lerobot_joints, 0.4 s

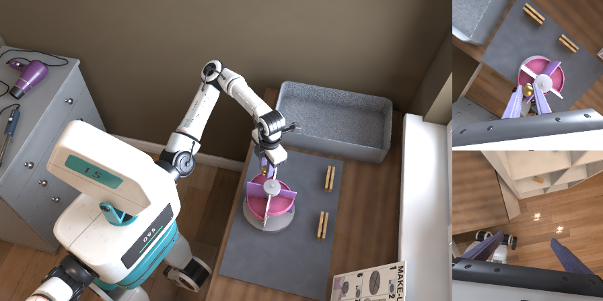R joints -24 131 36 99 -53 89 -150, 419 -336 237, 0 0 -100, 0 -100 0, 128. L joints 30 114 -6 120 -59 101 90, 278 419 224, -1 1 -100, 91 -41 -1, 27. Torso joints 277. Base. Camera 612 -233 1418, -34 44 -83, 81 58 -2
{"right_j1.pos": -23.9, "right_j2.pos": 130.6, "right_j3.pos": 35.9, "right_j4.pos": 98.7, "right_j5.pos": -53.2, "right_j6.pos": 89.3, "right_j7.pos": -150.5, "right_grip.pos": 100, "left_j1.pos": 29.6, "left_j2.pos": 114.1, "left_j3.pos": -6.3, "left_j4.pos": 119.7, "left_j5.pos": -59.1, "left_j6.pos": 100.6, "left_j7.pos": 90.4, "left_grip.pos": 21, "t1.pos": 277.0, "forward.pos": 0.0, "left.pos": 0.0, "turn_left.pos": 0.0}

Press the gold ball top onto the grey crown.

{"right_j1.pos": -23.9, "right_j2.pos": 130.5, "right_j3.pos": 35.9, "right_j4.pos": 98.9, "right_j5.pos": -53.2, "right_j6.pos": 89.2, "right_j7.pos": -150.5, "right_grip.pos": 100, "left_j1.pos": 11.5, "left_j2.pos": 119.3, "left_j3.pos": 6.4, "left_j4.pos": 115.8, "left_j5.pos": -55.9, "left_j6.pos": 93.0, "left_j7.pos": 91.1, "left_grip.pos": 0, "t1.pos": 278.1, "forward.pos": 0.0, "left.pos": 0.0, "turn_left.pos": 0.0}
